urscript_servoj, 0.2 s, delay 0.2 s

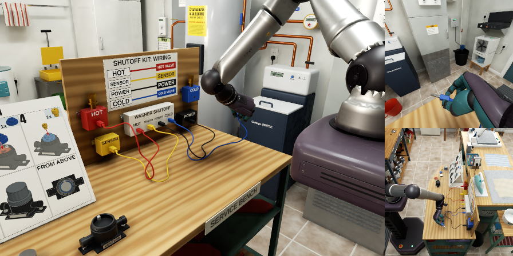R joints 33 57 39 105 91 -84 28, 495 -197 136, 44 -46 -77, -72 -69 0, 2, tips 15 34 125, 16 57 125, 7 45 64, -10 42 57, -22 42 51. Torso joints 824. Base. Camera -41 624 467, 64 -68 -37, -72 -69 2
servoj([0.5727, 1.0013, 0.6829, 1.8339, 1.5805, -1.4575, 0.4830])
rq_move(249)
set_thumb([0.015, 0.034, 0.125])
set_index([0.016, 0.057, 0.125])
set_middle([0.007, 0.045, 0.064])
set_ring([-0.010, 0.042, 0.057])
set_little([-0.022, 0.042, 0.051])
set_torso([0.824])
set_base([0.000, 0.000, 0.0000])

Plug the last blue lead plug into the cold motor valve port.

servoj([0.6382, 0.9193, 0.6660, 1.8792, 1.2792, -1.1976, 0.2238])
rq_move(255)
set_thumb([0.018, 0.049, 0.120])
set_index([0.019, 0.042, 0.120])
set_middle([0.007, 0.045, 0.063])
set_ring([-0.010, 0.042, 0.056])
set_little([-0.021, 0.041, 0.052])
set_base([0.000, 0.000, 0.0001])
